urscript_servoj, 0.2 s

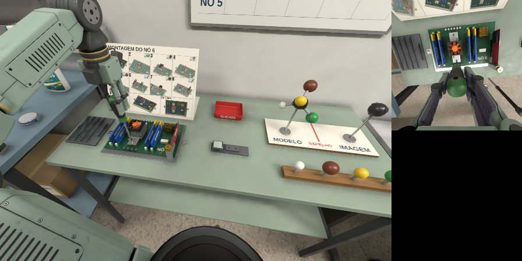R joints -88 108 73 90 71 106 -1, 618 320 204, 0 0 -100, -13 -99 0, 32. Torso joints 598. Base. Head 9 46. Camera 236 12 529, 69 10 -72, 15 -99 0
servoj([-1.5278, 1.8893, 1.2700, 1.5792, 1.2378, 1.8533, -0.0174])
rq_move(187)
set_torso([0.598])
set_base([0.000, 0.000, 0.0000])
set_head([0.1510, 0.7996])

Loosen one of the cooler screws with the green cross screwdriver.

servoj([-1.5258, 1.8755, 1.2618, 1.5802, 1.2506, 1.8616, 0.5042])
rq_move(206)
set_torso([0.599])
set_base([0.000, 0.000, 0.0001])
